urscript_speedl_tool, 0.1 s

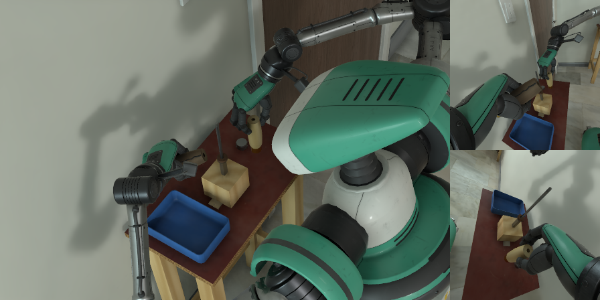R -51 1349 1150, 0 100 0, -91 0 -42, 24, tips 15 27 124, 24 65 125, 6 66 125, -10 40 60, -21 40 54. L -184 1225 934, 37 89 26, 12 23 -97, 0, tips 15 -41 123, 21 -52 124, 5 -47 123, -13 -47 122, -28 -54 108. Base. Camera 1493, -7 78 62, 100 9 0

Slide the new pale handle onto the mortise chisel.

speedl(in_tool([0.017, 0.041, -0.226, 0.00, 0.00, 0.00]), a=5) # right
rq_move(232) # right
set_thumb([0.000, 0.000, 0.000]) # right
set_index([0.000, 0.000, 0.000]) # right
set_middle([0.000, 0.000, 0.000]) # right
set_ring([0.000, 0.000, 0.000]) # right
set_little([0.000, 0.000, 0.000]) # right
speedl(in_tool([-0.025, 0.050, 0.054, -0.47, -0.57, 0.42]), a=5) # left
rq_move(255) # left
set_thumb([0.000, 0.000, 0.000]) # left
set_index([0.000, 0.000, 0.000]) # left
set_middle([0.000, 0.000, 0.000]) # left
set_ring([0.000, 0.000, 0.000]) # left
set_little([0.000, 0.000, 0.000]) # left
set_base([0.000, 0.000, 0.00])
